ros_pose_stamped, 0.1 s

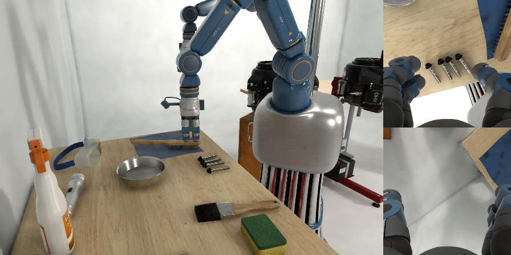R 486 87 275, 0 0 -100, 0 100 0, 115, tips 0 -72 116, 15 70 117, -15 70 117. L 291 496 129, 0 0 -100, 45 -89 0, 63, tips 0 44 115, 15 -42 117, -15 -42 117. Camera -77 1245 450, 41 -84 -35, -90 -43 -2
right_pose: {position: {x: 0.4862, y: 0.0871, z: 0.2746}, orientation: {x: 0.000, y: -1.000, z: 0.000, w: 0.000}}
right_gripper: {position: 0.1146}
right_thumb: {thumb_x: 0.0000, thumb_y: -0.0716, thumb_z: 0.1158}
right_index: {index_x: 0.0153, index_y: 0.0704, index_z: 0.1174}
right_middle: {middle_x: -0.0153, middle_y: 0.0704, middle_z: 0.1174}
left_pose: {position: {x: 0.2910, y: 0.4963, z: 0.1288}, orientation: {x: -0.972, y: -0.233, z: 0.001, w: 0.000}}
left_gripper: {position: 0.0634}
left_thumb: {thumb_x: 0.0000, thumb_y: 0.0439, thumb_z: 0.1152}
left_index: {index_x: 0.0151, index_y: -0.0421, index_z: 0.1171}
left_middle: {middle_x: -0.0153, middle_y: -0.0422, middle_z: 0.1171}

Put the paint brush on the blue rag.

right_pose: {position: {x: 0.4862, y: 0.0872, z: 0.2747}, orientation: {x: 0.000, y: -1.000, z: 0.000, w: 0.000}}
left_pose: {position: {x: 0.2544, y: 0.5336, z: 0.1265}, orientation: {x: -0.969, y: -0.249, z: 0.001, w: 0.000}}
left_gripper: {position: 0.0640}
left_thumb: {thumb_x: 0.0000, thumb_y: 0.0442, thumb_z: 0.1152}
left_index: {index_x: 0.0151, index_y: -0.0424, index_z: 0.1171}
left_middle: {middle_x: -0.0153, middle_y: -0.0425, middle_z: 0.1171}
